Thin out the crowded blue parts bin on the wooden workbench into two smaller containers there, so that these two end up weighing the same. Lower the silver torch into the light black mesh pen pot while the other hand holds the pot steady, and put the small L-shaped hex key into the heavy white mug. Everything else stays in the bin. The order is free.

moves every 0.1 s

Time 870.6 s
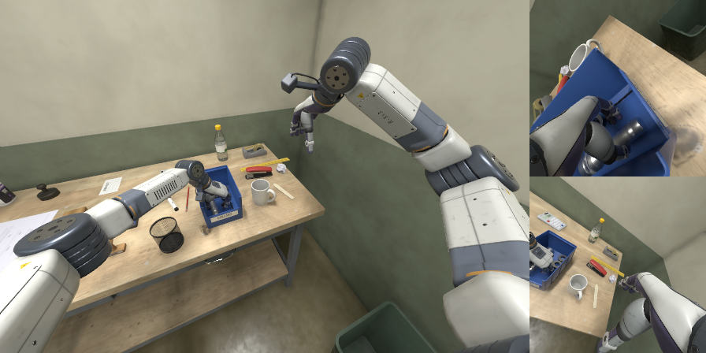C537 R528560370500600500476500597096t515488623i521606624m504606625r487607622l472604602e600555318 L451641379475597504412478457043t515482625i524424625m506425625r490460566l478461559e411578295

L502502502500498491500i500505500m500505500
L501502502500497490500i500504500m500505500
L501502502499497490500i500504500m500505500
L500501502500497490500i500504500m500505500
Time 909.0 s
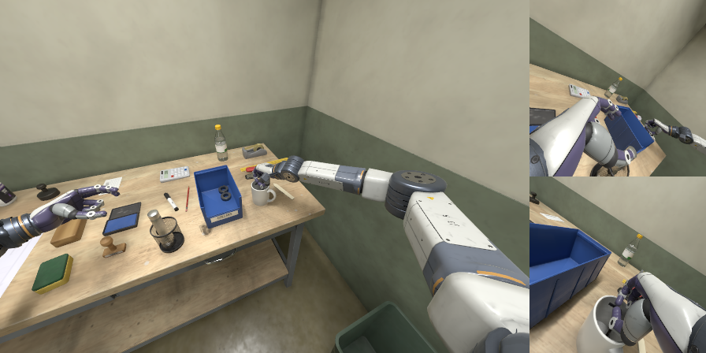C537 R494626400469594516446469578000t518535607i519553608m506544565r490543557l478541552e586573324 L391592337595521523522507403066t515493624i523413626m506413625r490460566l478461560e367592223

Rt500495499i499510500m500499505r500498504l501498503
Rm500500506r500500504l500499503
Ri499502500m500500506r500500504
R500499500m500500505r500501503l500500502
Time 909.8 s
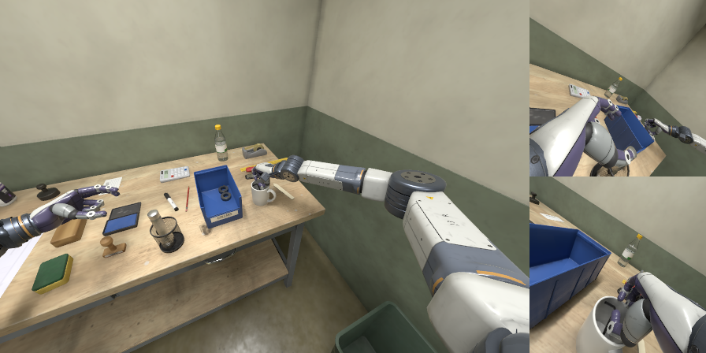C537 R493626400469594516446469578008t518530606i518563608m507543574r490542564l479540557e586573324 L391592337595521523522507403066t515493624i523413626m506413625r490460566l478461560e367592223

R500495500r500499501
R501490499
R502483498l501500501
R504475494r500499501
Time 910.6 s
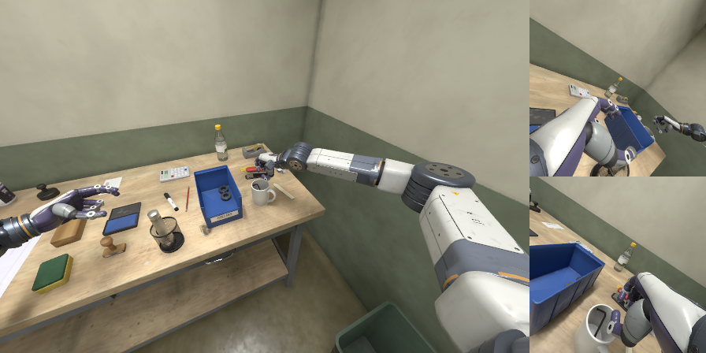C537 R497611395469594516446469578008t518530606i518563608m507543574r490540566l479540559e595565321 L391592337595521523522507403066t515493624i523413626m506413625r490460566l478461560e367592223

R517464476
R514472481
R509480486
R505488492
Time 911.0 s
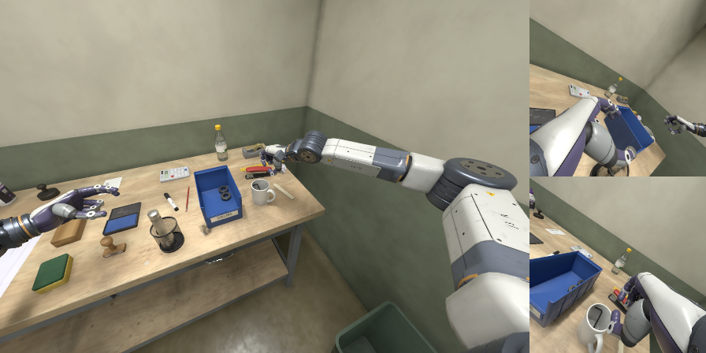C537 R503597386469594517446468578008t518530606i518563608m507543574r490540566l479540559e602561317 L391592337595521523522507403066t515493624i523413626m506413625r490460566l478461560e367592223

hold
hold
hold
hold
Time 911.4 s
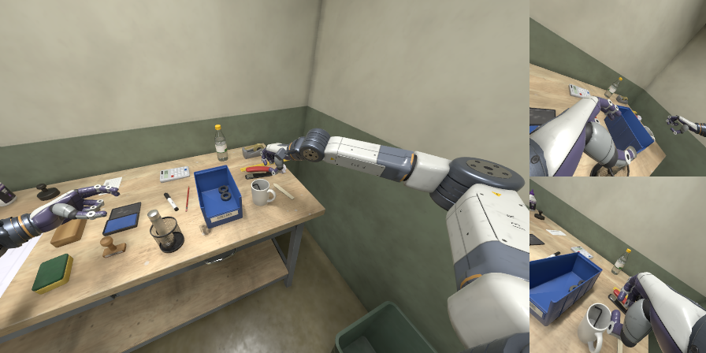C537 R504596385469594516446469578008t518530606i518563608m507543574r490540566l479540559e603560316 L391592337595521523522507403066t515493624i523413626m506413625r490460566l478461560e367592223

hold
hold
hold
hold
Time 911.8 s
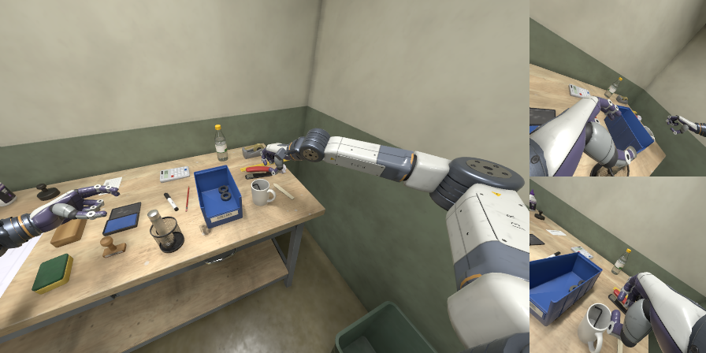C537 R504596385469594516446469578008t518530606i518563608m507543574r490540566l479540559e603560316 L391592337595521523522507403066t515493624i523413626m506413625r490460566l478461560e367592223

hold
hold
hold
hold
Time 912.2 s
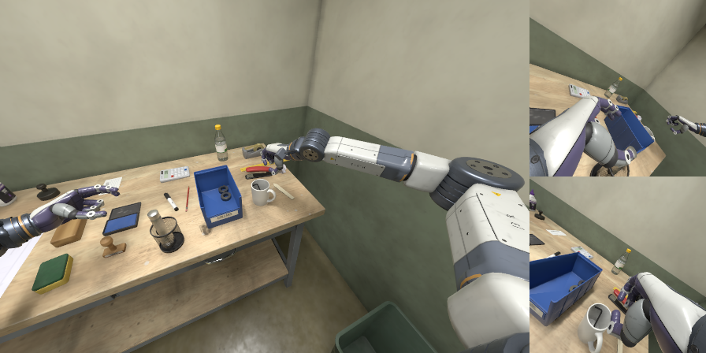C537 R504596385469594516446469578008t518530606i518563608m507543574r490540566l479540559e603560316 L391592337595521523522507403066t515493624i523413626m506413625r490460566l478461560e367592223

done
